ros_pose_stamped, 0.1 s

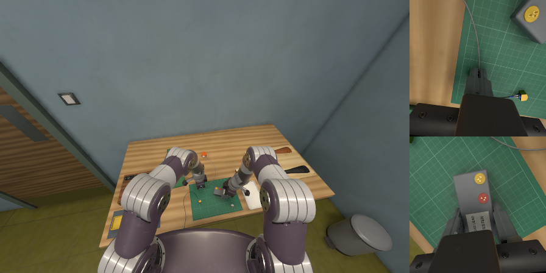R 407 -117 18, 6 30 -95, 97 -23 -1, 49. L 446 36 15, 1 -5 -100, -97 -26 0, 3. Base. Camera 25 1 875, 72 1 -69, 2 -100 0
right_pose: {position: {x: 0.4071, y: -0.1174, z: 0.0180}, orientation: {x: -0.775, y: -0.612, z: -0.121, w: 0.100}}
right_gripper: {position: 0.0491}
left_pose: {position: {x: 0.4457, y: 0.0361, z: 0.0147}, orientation: {x: 0.792, y: -0.610, z: 0.022, w: 0.016}}
left_gripper: {position: 0.0028}
base: {forward: 0.0000, left: 0.0000, turn_left: 0.000}

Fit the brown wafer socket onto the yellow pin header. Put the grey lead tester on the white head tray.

right_pose: {position: {x: 0.4071, y: -0.1177, z: 0.0191}, orientation: {x: -0.775, y: -0.612, z: -0.120, w: 0.102}}
right_gripper: {position: 0.0392}
left_pose: {position: {x: 0.4465, y: 0.0358, z: 0.0148}, orientation: {x: 0.792, y: -0.610, z: 0.024, w: 0.016}}
left_gripper: {position: 0.0001}
